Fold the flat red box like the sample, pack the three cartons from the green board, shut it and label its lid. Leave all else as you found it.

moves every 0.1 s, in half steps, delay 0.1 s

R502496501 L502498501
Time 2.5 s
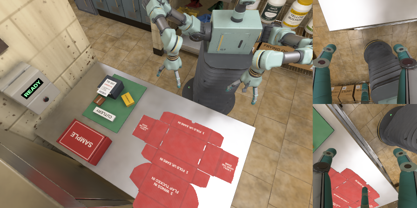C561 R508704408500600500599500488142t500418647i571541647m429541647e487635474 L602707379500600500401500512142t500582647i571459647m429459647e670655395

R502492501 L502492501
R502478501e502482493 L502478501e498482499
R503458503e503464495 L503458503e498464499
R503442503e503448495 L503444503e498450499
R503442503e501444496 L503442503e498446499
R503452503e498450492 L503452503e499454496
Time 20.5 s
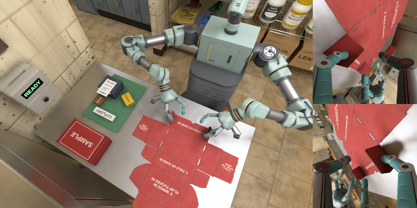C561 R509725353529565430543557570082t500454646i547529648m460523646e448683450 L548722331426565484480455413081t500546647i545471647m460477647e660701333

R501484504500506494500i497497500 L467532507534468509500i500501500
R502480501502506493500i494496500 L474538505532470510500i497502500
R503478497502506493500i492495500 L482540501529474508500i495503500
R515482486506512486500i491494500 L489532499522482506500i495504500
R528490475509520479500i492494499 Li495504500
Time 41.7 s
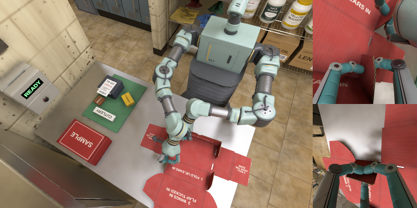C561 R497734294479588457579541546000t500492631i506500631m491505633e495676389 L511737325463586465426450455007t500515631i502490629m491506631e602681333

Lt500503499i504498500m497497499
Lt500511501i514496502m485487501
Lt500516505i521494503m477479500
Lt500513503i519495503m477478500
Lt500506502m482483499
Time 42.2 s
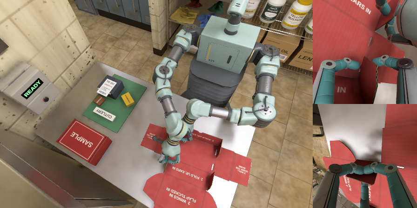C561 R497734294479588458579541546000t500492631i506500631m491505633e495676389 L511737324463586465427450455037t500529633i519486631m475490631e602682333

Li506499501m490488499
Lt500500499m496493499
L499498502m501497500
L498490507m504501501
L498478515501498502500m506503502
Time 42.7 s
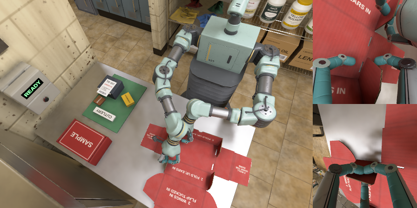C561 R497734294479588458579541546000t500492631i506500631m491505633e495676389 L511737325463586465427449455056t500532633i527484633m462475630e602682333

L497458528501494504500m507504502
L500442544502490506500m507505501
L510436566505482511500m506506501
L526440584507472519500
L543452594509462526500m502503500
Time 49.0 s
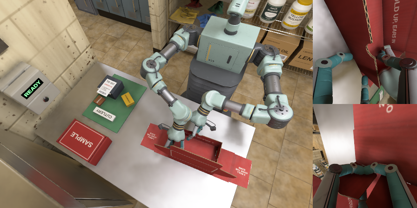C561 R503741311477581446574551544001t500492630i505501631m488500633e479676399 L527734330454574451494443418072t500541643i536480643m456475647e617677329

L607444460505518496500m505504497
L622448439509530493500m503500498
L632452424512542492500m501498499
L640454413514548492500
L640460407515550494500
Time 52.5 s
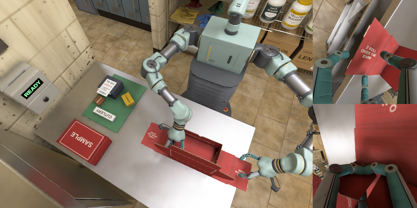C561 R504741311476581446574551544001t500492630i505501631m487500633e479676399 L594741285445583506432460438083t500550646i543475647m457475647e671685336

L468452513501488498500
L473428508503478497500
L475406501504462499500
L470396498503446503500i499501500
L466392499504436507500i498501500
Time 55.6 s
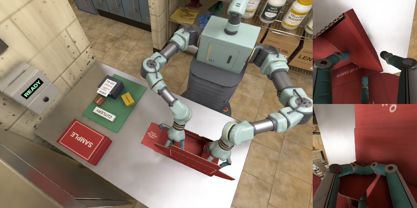C561 R503741311476581446574551544001t500492630i505501631m487500633e479676399 L550724292478594474590509457083t500550646i542473646m457475647e630666330

L502512508495500495500t500495500i497504500m504502500
L502514508495500495500t500495497i497504499m505502497
L502518506495500495500t500495496i497504498m505502496
L502520506494500493500t500495494i496505496m505503494
L501520504494500493500t500495494i495505494m504503494
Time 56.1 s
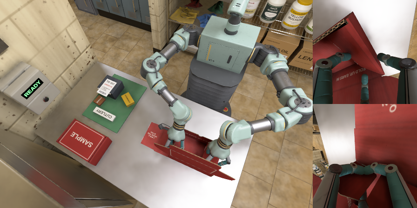C561 R503741311476581446574551544001t500492630i505501631m487500633e479676399 L551727293481594472590505457067t500541643i537477645m465479644e629666330

L503520503t500495494i495505494m503502494
L503518503496500495500t500497497i495505494m504502494
L504518505t500502503i495505494m504502494
L504516505i495505494m504502496
L503516503i496505496m504502498
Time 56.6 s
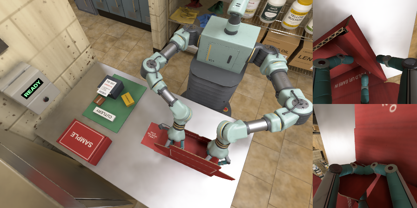C561 R503741311476581446574551544001t500492630i505501631m487500633e479676399 L551731293484594470590501457055t500538640i530481636m472483634e628667330

L504516501499498498500i496504498m504502499
L506516500i496504499m504503500
L506516500i496504500m505503500
L505516503i496504500m504503500
L505516503i496504500m505503500
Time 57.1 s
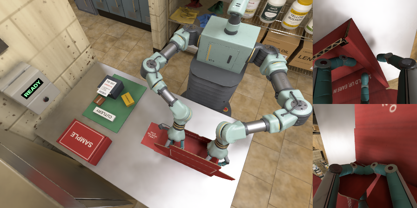C561 R503741311476581446574551544001t500492630i505501631m487500633e479676399 L552735294486594469591500458047t500540641i524484632m477487633e628669329

L507516502i496504500m505503500
L506514500m505503500e500504500
L506514500i497503501m505503500e500506500
L506510500i497503501m505503500
L505508503i497503501m500500499
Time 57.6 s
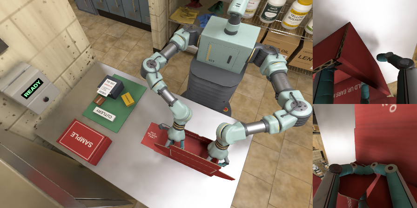C561 R503741311476581446574551544001t500492630i505501631m487500633e479676399 L553738294486594469591500457037t500540641i518488633m484491633e629670329

L507506502i496504500m499500499
L508504500i496504500
L508504500502500499500i497505500
Li497506500
L510504497i497506499
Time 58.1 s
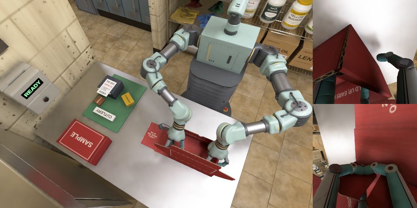C561 R503741311476581446574551544001t500492630i505501631m487500633e479676399 L554739294485594470590500457035t500539642i514488633m483490633e630671329

L510504497501500498500i497507499
L512504497i497507499
L512504497501500498500i497507500
L511502495i497507500
L513504494504498499500
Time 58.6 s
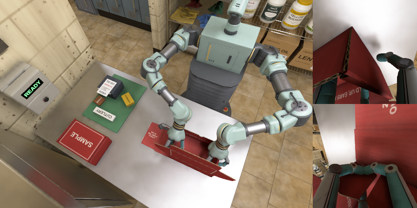C561 R504741311476581446574551544001t500492630i505501631m487500633e479676399 L554739294486595471590500457033t500539642i510488633m483490633e630671329

Li497508499
L513504494503498497500i497508499
Li497508499
L511502495501500498500i497508499
L510502493i497509499
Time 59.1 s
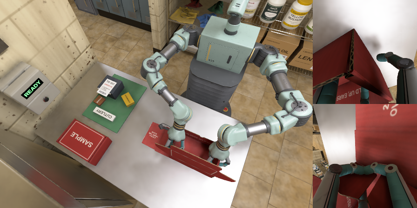C561 R504741311476581446574551544001t500492630i505501631m488500633e479676399 L555740294487595473590500457032t500539642i506489634m483490633e630671329

Lt500492496i497509495m505503497
Lt500480486i488515486m514509490
Lt500474481i481519476m522513481
L507500496t500479485i481519476m520513482
Lt500478486i480519479m521514483
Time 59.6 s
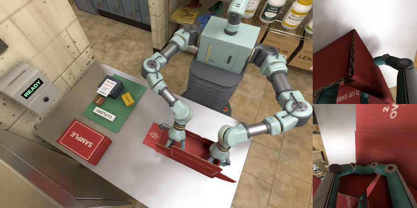C561 R504741311476581446574551544001t500492630i505501631m488500633e480676399 L556740294487596473590500457015t500528633i502493629m489493628e630671329

Lt500480488i479516480
Lt500481488i478513480m522509484
Lt500482489i477512479m524508483
Li477512477m525508481
Lt500480487m525509480
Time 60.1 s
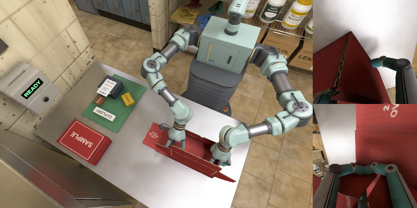C561 R504741311476581446574551544001t500492630i505501631m488500633e479676399 L557740293487595473590500457005t500522632i501501631m490500630e631671329

Lt500480486i477512475m525509478
Rm528491474
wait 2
L499498502t500489493i487507488m514505490
L501496502t500500499i499500500m501500500
L504496499t500502500i501499500m499499500
L506494498t500503500i502499500m498499500
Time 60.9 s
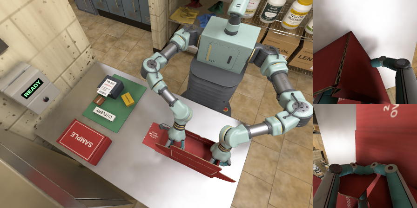C561 R504741311476581446574551544001t500492630i505501631m488500633e479676399 L557740293487595473590500457006t500522633i501500631m490500631e631671329

L506486498502500499500t500503500i502498499m497498500
L504476501506500498500t500506499i510494499m493495500
L503462503508500500500t500508501i522488500m487490501
L500456508510500499500t500503500i523487500m487489501
L498464507t500498500i513492501m491491501
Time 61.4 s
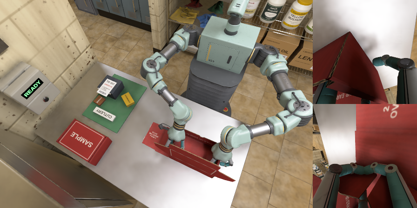C561 R504741311476581446574551544001t500492630i505501631m488500633e479676399 L558737293488596476590501457024t500529633i511494631m483494632e632670329

Lt500495499i503498500m498497500
L497490505502500499500i499501501m501500500
Lm502501500
hold
hold
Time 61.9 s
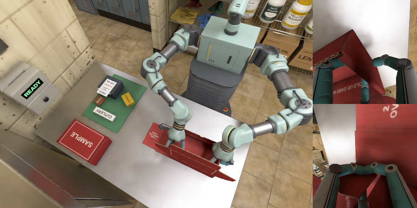C561 R504741311477581446574551544001t500492630i505501631m488500633e479676399 L558733293488597479590502457037t500526632i523487633m477487633e631667329

hold
hold
L501500502
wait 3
L498488501
L498474499502502499500
L496450495506504500500
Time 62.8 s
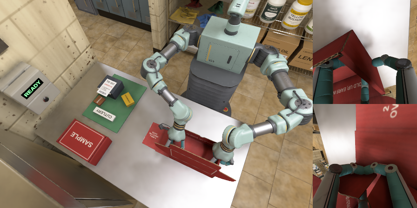C561 R504741311476581446574551544001t500492630i505501631m488500633e479676399 L558733293488597479590502457036t500526632i523487633m477487633e631667329

L494432493509504502500
L487426497511506503500
L476432505514506504500
L464450514516504504500
L458470520514502506500
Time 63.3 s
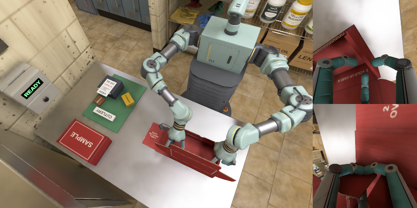C561 R504741311476581446574551544001t500492630i505501631m488500633e479676399 L556721292486598485589506454036t500526632i523487633m477487633e629662331

L464494518512502505500
L477514513
L490526507
L497530505
L499530502
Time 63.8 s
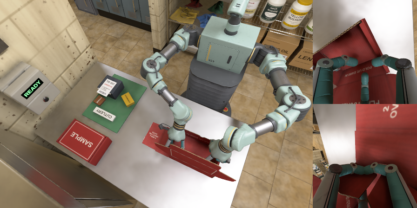C561 R504741311476581446574551544001t500492630i505501631m488500633e479676399 L550720295483598493588512454036t500526632i523487633m477487633e623663331

L501528502
L499526502
L499530502
L499538502t500502503
L499542504
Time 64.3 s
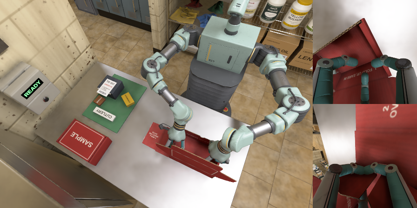C561 R504741311476581446574551544001t500492630i505501631m488500633e480676399 L550724295483598492588511454035t500524630i523487633m477487633e623665330

L499542504t500503505
L497542505t500504506
Lt500505507
Lt500506507
Lt500506508
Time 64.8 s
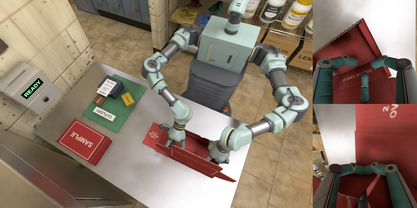C561 R504741311476581446574551544001t500492630i505501631m488500633e480676399 L550725295485598490588509454034t500523629i523487633m477487633e623665331

Lt500507508
R497506503t500512492i483492483m524490479 Lt500507509
R497502503t500496505i499501501m508499498 Lt500508509
R497496503t500476513i523515513m483513510
R499490502t500468514i532521514m473518512 Lt500508509
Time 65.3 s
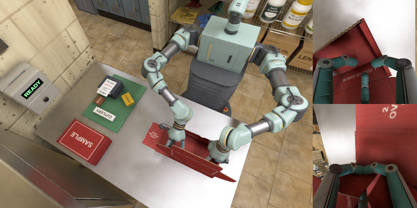C561 R504741311476581446574551544003t500490632i506501633m488500634e480676399 L550724295485598490588508454035t500524631i523487633m477487633e622665331

R501480502t500472509i534522511m472523510 Lt500508508
R502472508t500486503i531521506m485513504 Lt500508508
R503460512i528520503m496506500 L501544502
R504448515i524518501 Lt500508508
R505434517t500498500m501500500
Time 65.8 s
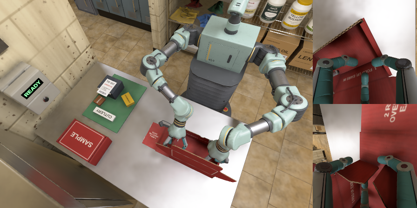C561 R504735313476580445573552543073t500459645i542524646m462522645e479673400 L550724295486598489588508454036t500525632i523487633m477487633e622665331

R502420516500498500500i502502500
R493420521502490499500i489492500 Lt500508507
R477426529504476499500i486490500
R454438544507458496500i489492500 L502532501
R431452559511442495500i494496500 L502512501
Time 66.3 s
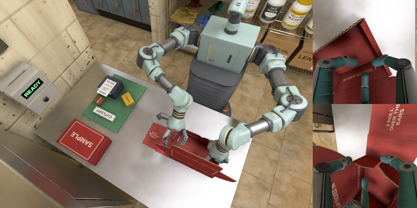C561 R503720317480580444570552549073t500457646i541524645m463522646e476664405 L550724295486598489588508454036t500526633i523487633m477487633e622664331

R419468566515432494500 L502488501
R415482569515428494500 L504468499
R421498568513428494500 L506458498
R427516566511432495500 L506460500t500500499
R432532562509436495500 L511474501495498504500t500494495
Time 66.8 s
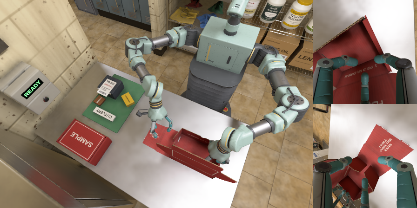C561 R487716330509586450541543580070t500457646i538522646m463522646e460665426 L550720295484598493588511454041t500533639i523487633m477487633e622663331

R435542558509440495500 L519488495486498502500t500493494
R444542547509450495500 L527496486475498499500
R460532534508462498500 L533500483468498498500
R477520523504476499500 L533502483468496498500
R491508513502486499500 L529500486475498499500t500500499
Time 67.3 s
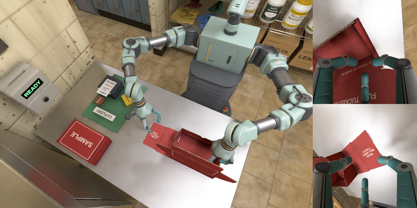C561 R476724341529588462511537592070t500457646i538522646m463522646e454672434 L554718292484597479589505454036t500526633i523487633m477487633e628660331

L521502492482498501500
L512510497
L506526500
L502546501
L502558501
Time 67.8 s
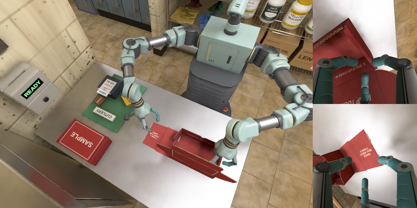C561 R476725342530588463507536593070t500457646i538522646m463522646e454673434 L557721290484594469589500455036t500526632i523487633m477487633e633661331

L502566501
L502554501
L502534501
L501512502500500500500
hold
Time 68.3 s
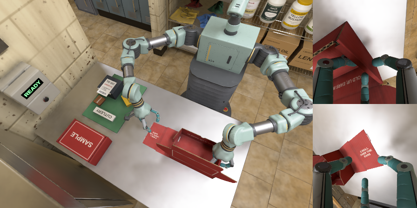C561 R476725342530588464507536593070t500457646i538522646m463522646e454673434 L557732290484594469589500455036t500526632i523487633m477487633e633667329

hold
hold
L502498501
hold
R501500502 L504498501
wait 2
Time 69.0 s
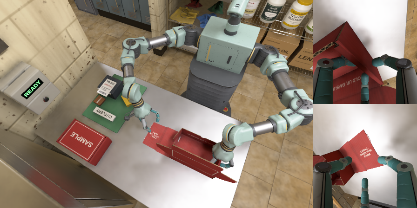C561 R475725342530588463507536593070t500457646i538522646m463522646e454673434 L557732290484594470589500455036t500526632i523487633m477487633e633668329

hold
L504496501t500496500i496502500m504502500
R502498501 L506496500t500495500i495502500
Li495502500m504502500
L504498501t500497500i495503500m504503500
Lt500497500i496503500m504503500
